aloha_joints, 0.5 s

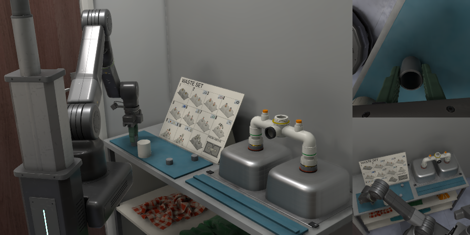R joints -9 58 84 0 39 102, 588 15 44, 0 0 -100, 100 -6 0, 30. Torso joints 470. Base. Camera -1185 -648 781, 91 24 -33, 24 -97 -5
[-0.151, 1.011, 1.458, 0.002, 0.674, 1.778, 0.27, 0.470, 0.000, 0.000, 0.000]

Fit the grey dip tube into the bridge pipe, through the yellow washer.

[-0.143, 0.960, 1.468, 0.002, 0.715, 1.761, 0.17, 0.470, 0.000, 0.000, 0.000]
